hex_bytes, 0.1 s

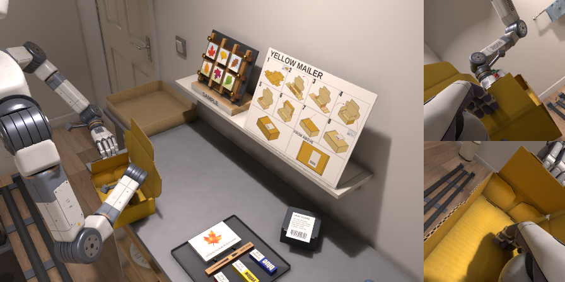R -328 1062 1103, 1 100 1, -50 -1 87, 80, tips 15 0 125, 21 94 126, 4 94 125, -13 95 121, -28 95 107. L -429 975 1244, 29 82 -50, -41 57 71, 48, tips 15 -16 124, 21 -78 125, 4 -79 126, -12 -79 121, -27 -81 109. Base. Camera 1899, 0 58 81, 100 1 0

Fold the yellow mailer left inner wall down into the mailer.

8008008008008008002F280D7F67F38008008008008008008008008008008008007FD7D98778008008007D0800800800800800800800800800800800800800800800800800800
